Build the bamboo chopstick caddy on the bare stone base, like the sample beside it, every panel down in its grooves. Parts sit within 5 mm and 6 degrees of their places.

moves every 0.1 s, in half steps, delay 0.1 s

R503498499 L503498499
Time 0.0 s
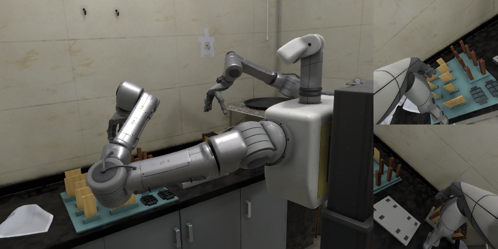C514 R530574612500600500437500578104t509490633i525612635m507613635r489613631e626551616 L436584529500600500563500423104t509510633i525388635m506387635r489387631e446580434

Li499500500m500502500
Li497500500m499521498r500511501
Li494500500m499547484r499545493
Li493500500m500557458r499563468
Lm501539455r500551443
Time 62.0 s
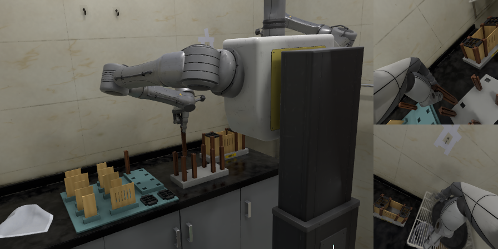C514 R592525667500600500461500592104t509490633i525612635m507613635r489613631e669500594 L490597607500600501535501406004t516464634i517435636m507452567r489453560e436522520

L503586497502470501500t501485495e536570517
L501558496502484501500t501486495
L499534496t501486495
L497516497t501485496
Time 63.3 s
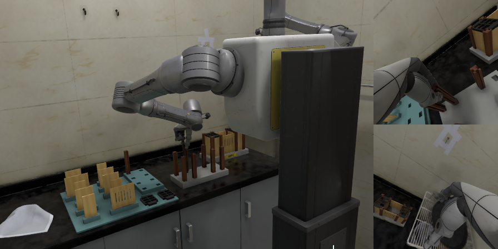C514 R592525667500600500461500592104t509490633i525612635m507613635r489613631e669499594 L491616607498600501552502414004t516464634i517435636m507452567r489453560e444539524

L499522497t500485496
L501524498t500485496
L501520498t500485495
L501512496t500485495
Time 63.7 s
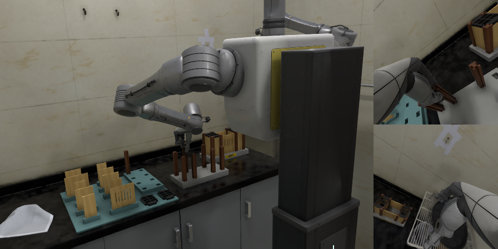C514 R592525667500600500461500592104t509490633i525612635m507613635r489613631e669499594 L491621607498600501552502415004t516464635i517435636m507452567r489453560e445543524

Lt500485495
Lt500486495
Lt500486495
Lt500485495
L499498497t500485496
Lt500485496
L496498499t500485495
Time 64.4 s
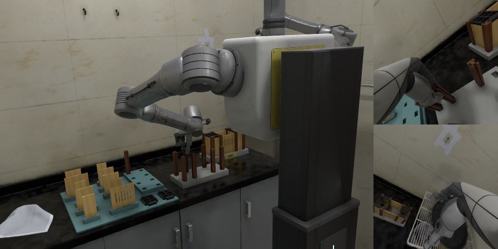C514 R592525667500600500461500592104t509490633i525612635m507613635r489613631e669499594 L491622607498600501552502414004t516464634i517435636m507452567r489453560e445544524

Lt500485495
L499498497t500485495
Lt500486495
Lt500486495
Lt500493498i501508498
L501500498t500500501i500499500
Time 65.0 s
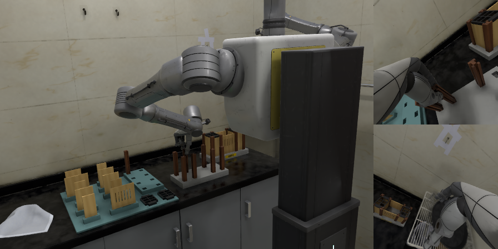C514 R592525667500600500461500592104t509490633i525612635m507613635r489613631e669499594 L491623607498600501552502415004t516464634i517435636m507452567r489453560e445544523

Lt500501500
L499498497i500499500
hold
L499496497t500501500i500499500
L499494497t499504500i499495500m500500501
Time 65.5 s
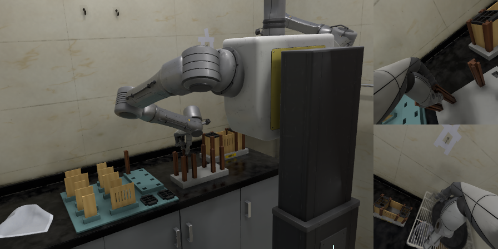C514 R592525667500600500461500592104t509490633i525612635m507613635r489613631e669499594 L491623607498600501552502415007t516466634i517433636m507452567r489453560e445544523

L499492497t499507500i499492499m500500502r500502505e501492504
L499482496t499505500i499495500m500501507e498486506
L501468496i500498500m500503507r500501506e494480504
L492458499m499501507r500501506e489474500
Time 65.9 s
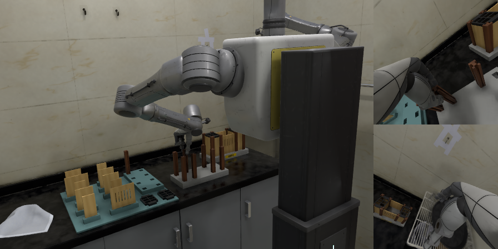C514 R592525667500600500461500592104t509490633i525612635m507613635r489613631e669500594 L490620607498600501552502415016t515472634i516426636m507453572r489455565e444541524

L475458500m499500505e483470494
L444466502m500499504r500501503e471470481
L412482503r500501502e464476470
L386490505m500499502e457474460
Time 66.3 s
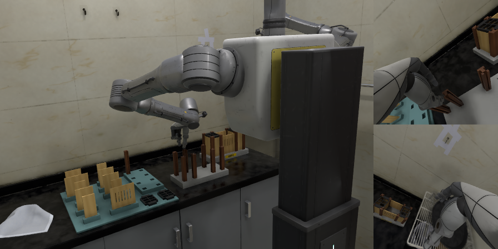C514 R593525667500600500461500592104t509490633i525612635m507613635r489613631e669500594 L485613608498600501552502414016t515472634i516426636m507454578r489456570e441536522

L377494506501502498500e459476458
L377496508e466482463
L377496508e473484467
L375496507500500500500
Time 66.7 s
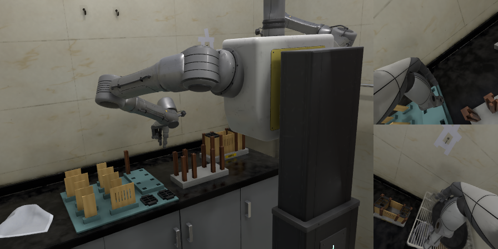C514 R592525667500600500461500592104t509490633i525612635m507613635r489613631e669500594 L457612610499600501551501414016t515472634i516426636m507453580r489457571e430530511

L375496505
L377496506500500500500
L382496505e494488494
L399496505e499490502
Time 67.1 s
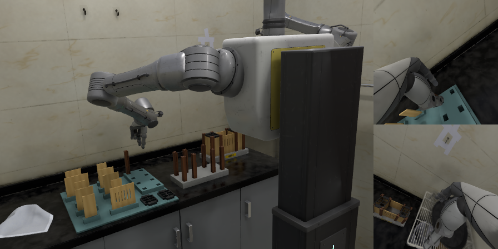C514 R592525667500600500461500592104t509490633i525612635m507613635r489613631e669500594 L430612611500600500551500414016t515472634i516426636m507453580r489457571e427527507

L425496503
L456496499
L482498498
L495498496
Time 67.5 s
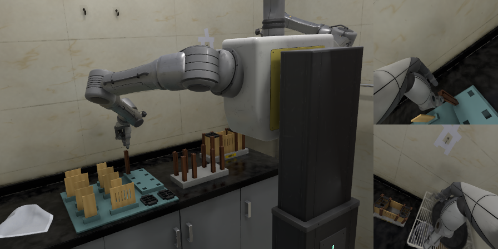C514 R592525667500600500461500592104t509490633i525612635m507613635r489613631e669500594 L416611612500600500551500414016t515472634i516426636m507453580r489457571e427526507

hold
L499498496501500498500
hold
hold
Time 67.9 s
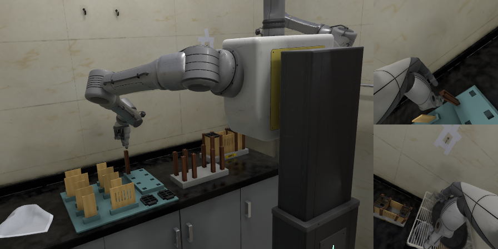C514 R592525667500600500461500592104t509490633i525612635m507613635r489613631e669500594 L416611612500600500551500414016t515472634i516426636m507453580r489457571e427526507

hold
hold
hold
L501500496
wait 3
